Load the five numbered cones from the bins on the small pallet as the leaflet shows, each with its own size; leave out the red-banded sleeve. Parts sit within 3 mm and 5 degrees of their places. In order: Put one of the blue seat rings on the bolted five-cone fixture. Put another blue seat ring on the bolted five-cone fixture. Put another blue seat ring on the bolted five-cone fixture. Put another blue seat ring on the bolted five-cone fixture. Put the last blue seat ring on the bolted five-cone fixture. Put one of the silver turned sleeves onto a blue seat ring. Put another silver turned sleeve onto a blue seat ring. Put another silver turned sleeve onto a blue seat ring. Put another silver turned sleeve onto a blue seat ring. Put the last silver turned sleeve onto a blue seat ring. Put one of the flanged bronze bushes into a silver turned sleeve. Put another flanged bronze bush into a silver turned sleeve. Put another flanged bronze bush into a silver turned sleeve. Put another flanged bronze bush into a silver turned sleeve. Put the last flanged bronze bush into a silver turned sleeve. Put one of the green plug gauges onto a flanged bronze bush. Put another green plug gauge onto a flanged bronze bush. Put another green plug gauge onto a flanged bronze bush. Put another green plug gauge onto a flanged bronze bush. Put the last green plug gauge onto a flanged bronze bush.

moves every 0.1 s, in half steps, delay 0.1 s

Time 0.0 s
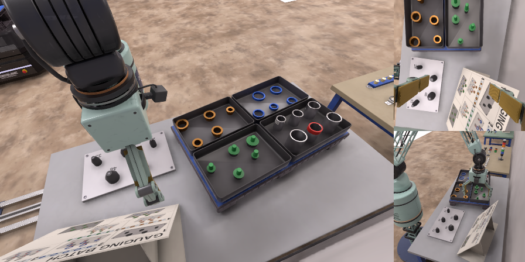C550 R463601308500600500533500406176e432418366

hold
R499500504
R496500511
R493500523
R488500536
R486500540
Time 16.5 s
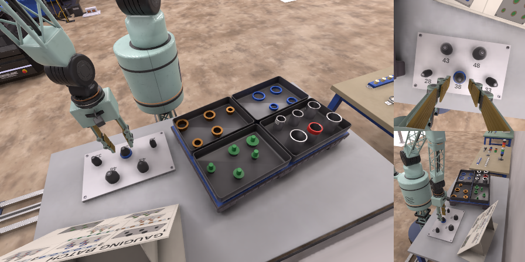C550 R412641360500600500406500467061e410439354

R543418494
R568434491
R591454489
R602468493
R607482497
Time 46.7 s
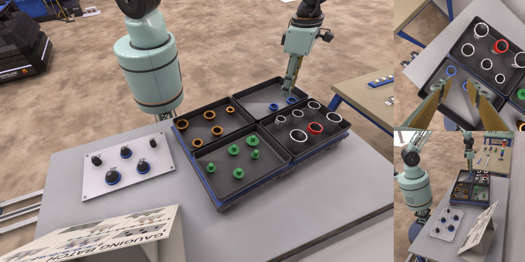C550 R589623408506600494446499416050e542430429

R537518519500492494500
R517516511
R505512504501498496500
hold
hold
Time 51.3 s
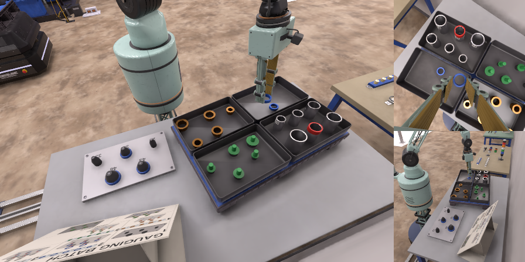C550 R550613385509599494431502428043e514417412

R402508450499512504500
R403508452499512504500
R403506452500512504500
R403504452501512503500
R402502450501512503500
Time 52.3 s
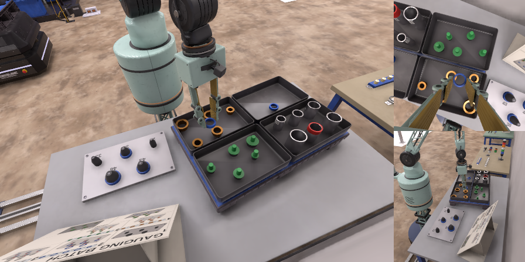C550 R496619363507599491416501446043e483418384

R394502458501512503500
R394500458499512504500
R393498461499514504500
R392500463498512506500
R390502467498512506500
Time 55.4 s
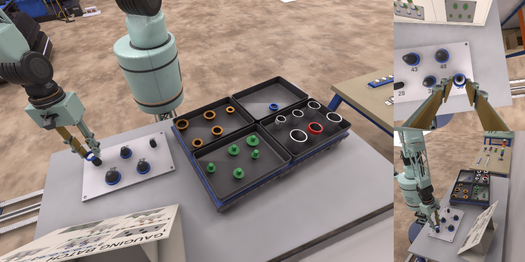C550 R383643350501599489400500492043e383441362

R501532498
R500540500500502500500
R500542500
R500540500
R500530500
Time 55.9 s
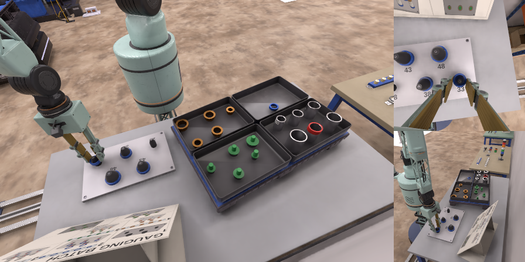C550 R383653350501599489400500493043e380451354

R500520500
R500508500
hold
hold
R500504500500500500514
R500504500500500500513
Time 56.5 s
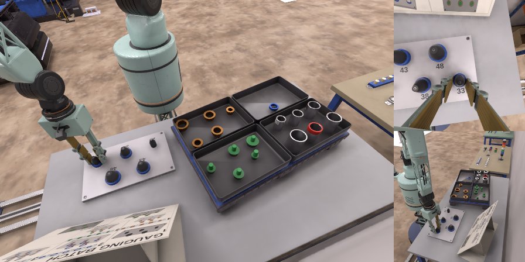C550 R383655350501599489400500493044e379454352

hold
hold
R500500500
hold
hold
R500488500
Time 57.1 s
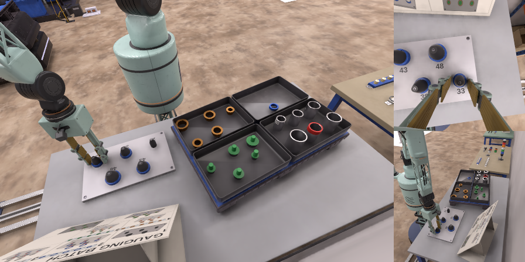C550 R383656350501599489400500492056e379454352

R500474500
R500450500
R500432500
R500426500
R500430500
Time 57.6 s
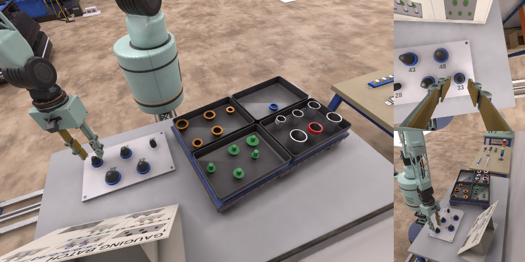C550 R383641350501599489400500493056e384439363

R501438498
R500450500
R500464500
R500472500
R501474503
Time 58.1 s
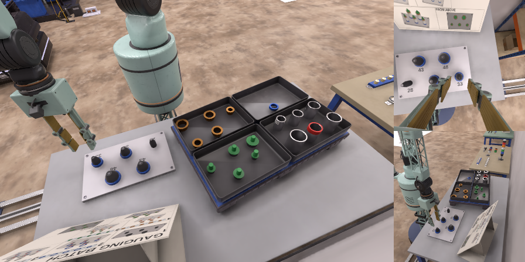C550 R383627350501599489400500493056e390427373

R500478500
R500486500
hold
R500500500
hold
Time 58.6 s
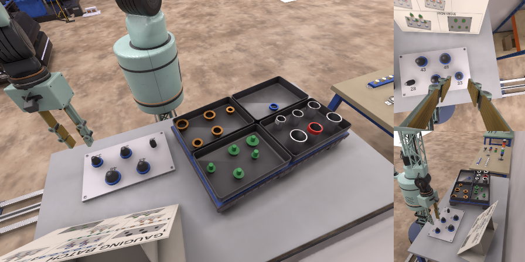C550 R383625350501599489400500493056e391424376

hold
hold
B501500500
B505500500
B512500500
B519500500
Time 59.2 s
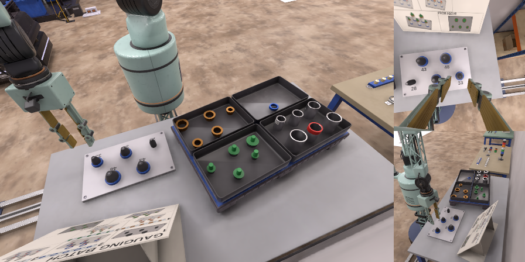C550 R385625351501599489400500492056e393424377

B526500500
B532500500
B537500500
B542500500
B548501500
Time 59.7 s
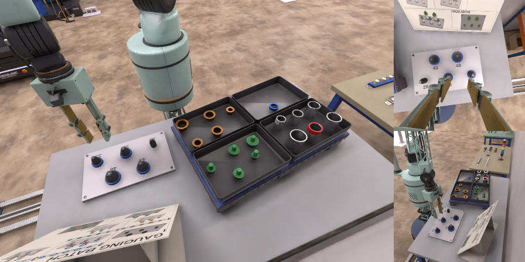C550 R403625357501599489400500493056e410424383

B552501500
B556500500
B560500500
B563500500
B565500500
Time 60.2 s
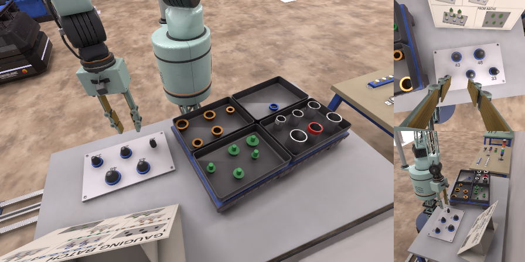C550 R432625368501599489400500493056e440424393

B566501500
B568501499
B569500499
B568500500
B567500500
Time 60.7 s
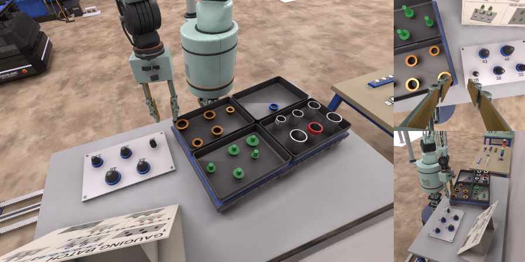C550 R467625380501599489400500493056e475424406

B566500500
B565501500
B562501500
B559500500
B555500500
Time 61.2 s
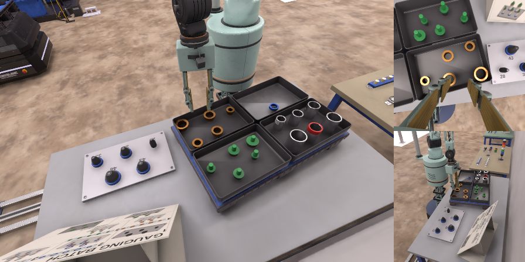C550 R500625391501599489400500493056e508424418

B550501500
B546501500
B541500500
B535500500
B529500500
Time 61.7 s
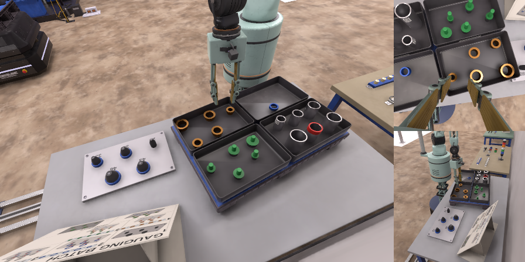C550 R523625399500599489400500493056e530424426

B523500500
B517500500
B511500500
hold
hold
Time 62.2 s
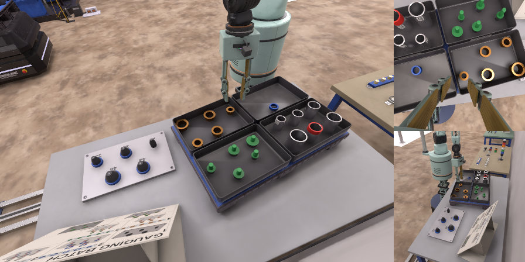C550 R530625402500599489400500493056e538424428

hold
hold
hold
hold
R509500499502496501495
R517500500504494500500
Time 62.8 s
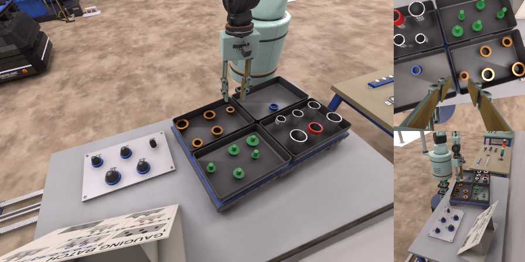C550 R530625402501599489400500492056e538424428

R535498499504492500500
R552496499504488500500
R572496499506488500500
R584498499506488500500
R573500501505490498500
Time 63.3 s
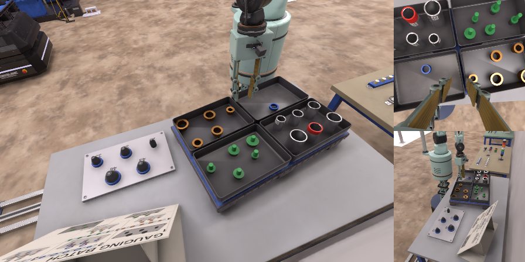C550 R544624401500600493401499483051e552423424

R549502500503494497500
R533504503503496497500
R532504502503496497500
R532502502503496497500
R532502502503496497500
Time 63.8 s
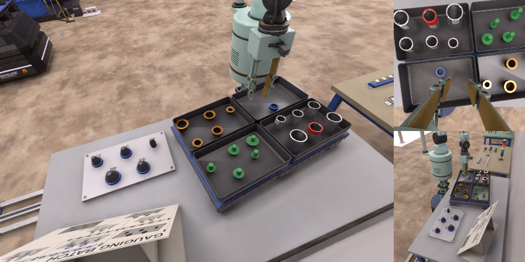C550 R556624401500600495403498478051e561422422

R532502500503496497500
R532504500503496497500
R532504500503494497500
R530502499504494500500
R530502501504496500500e526502495
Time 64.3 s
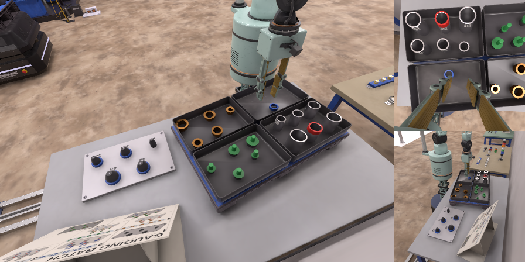C550 R565624401500600496404499473051e568423419

R536504497503494499500e528506505
R545508505505492498500e537510500
R551500497504490500500
R549510500506488500500
R540512501
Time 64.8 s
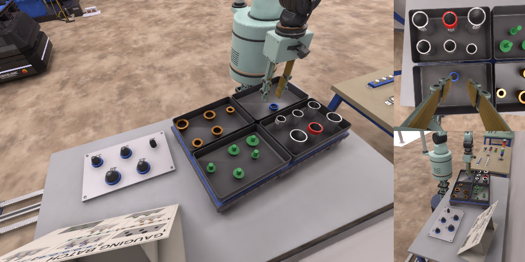C550 R570626401501600497404500471051e572424417

R532510502
hold
hold
hold
hold
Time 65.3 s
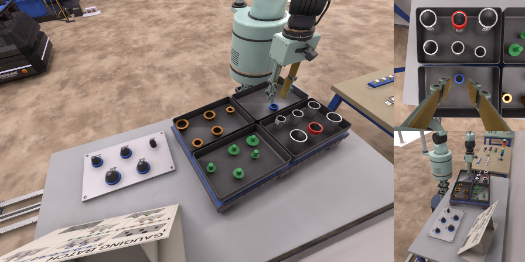C550 R575628401500600500406500466051e575426415

hold
hold
hold
hold
R501506498
R499516497
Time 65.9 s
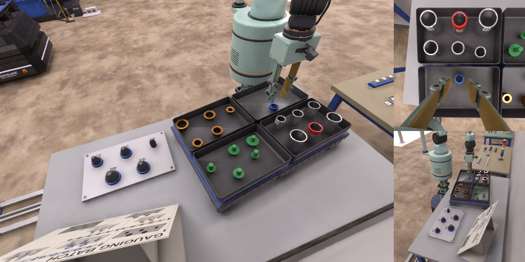C550 R575627401501600500406501467051e575426415

R499530497
R500538500501500503500
R500540500
R501536498
R500526500499500502500
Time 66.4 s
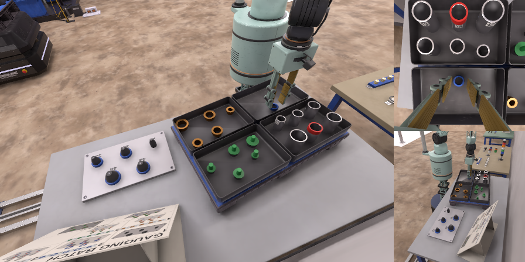C550 R575636401499600501406500467051e576435406

R500514500
R499506502
hold
hold
R500498500500500500460
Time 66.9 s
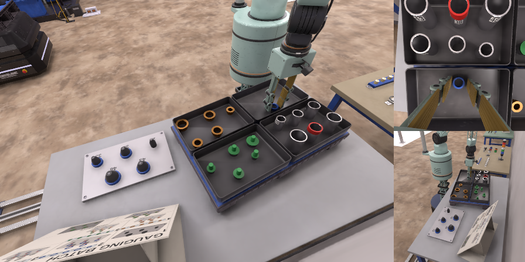C550 R575640401499600501406499467051e576437404

R501500498500500500460
R500500500500500500460
hold
R500500500500500500460
hold
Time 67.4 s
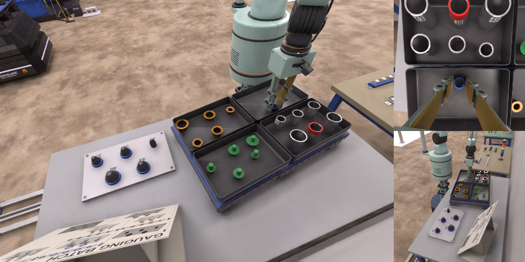C550 R575639401499600501406499467038e576437404

hold
hold
hold
R500494500499500502500
R500488500499500504500
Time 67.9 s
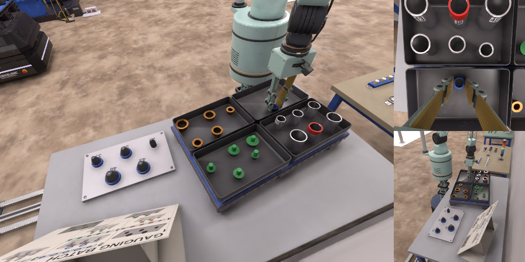C550 R575639400498600500406498467037e576436404

R499486502500500504500
R499488502500500504500
R499488502
R499486502501500503500
R499484502
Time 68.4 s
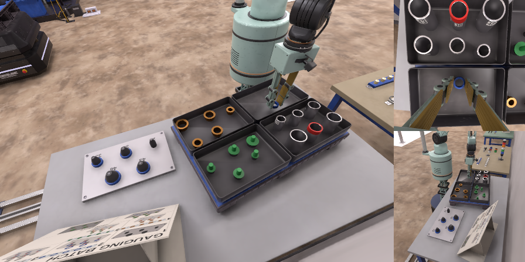C550 R574635401496600500406496467037e578433408

R502482501
R502484501
R500486500
R501486498
R499486502
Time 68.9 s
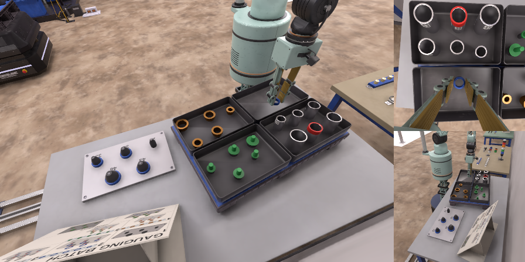C550 R575631401495600499406495467037e579429412

R501482498e505486515
R500484496e503486529
R501478509e501482535
R499446491
R494454493
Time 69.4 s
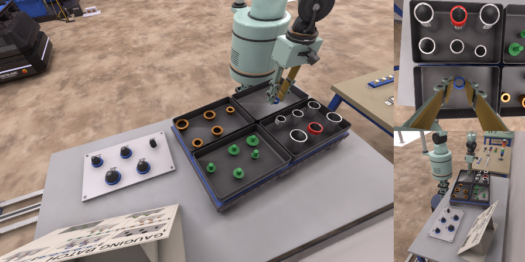C550 R574626397495600498406494467037e579425417

R483474521
R473438459
R449472503504502495500
R416466490
R390470458495500496500
